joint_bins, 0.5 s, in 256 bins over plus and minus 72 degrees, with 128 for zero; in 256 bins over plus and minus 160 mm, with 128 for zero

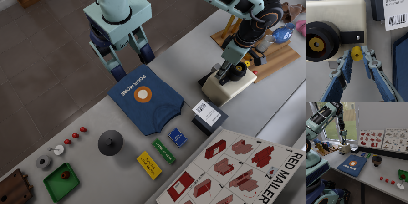R joints 20 52 55 85 -45 67 -142, 581 128 198, 1 -1 -100, 9 -100 1, 22. Torso joints 353. Base. Camera 651 -308 759, -29 22 -93, 68 73 -4

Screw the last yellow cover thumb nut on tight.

128 131 137 110 125 146 91 19 128 128 128 128
